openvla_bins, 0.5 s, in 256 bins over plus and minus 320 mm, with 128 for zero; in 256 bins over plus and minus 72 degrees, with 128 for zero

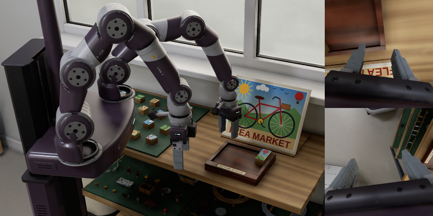R 60 147 1473, 5 88 48, 21 -48 85, 94. L 261 95 1892, 6 88 47, -62 -34 71, 56. Base. Camera 1085, -6 -88 -48

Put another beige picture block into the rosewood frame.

128 128 128 128 128 128 255 91 109 168 129 160 145 152 128 128 128
